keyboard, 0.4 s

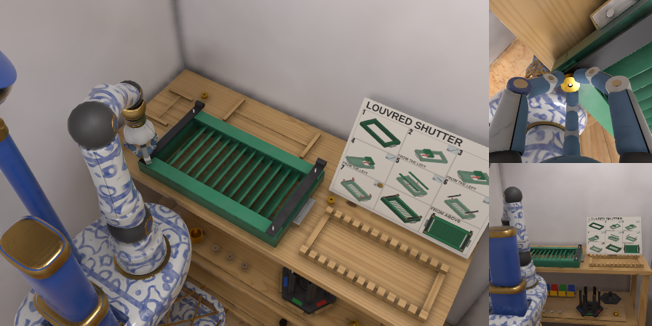R -329 1150 959, 0 100 0, 98 0 -20, 18, tips 0 -17 146, 16 4 145, -13 11 146. Base. Camera 1220, -2 78 63, 100 3 0

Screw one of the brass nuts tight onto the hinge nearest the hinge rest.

> s1 e13 x15 thumb 0 -3 2 index 3 6 4 middle -6 -2 3
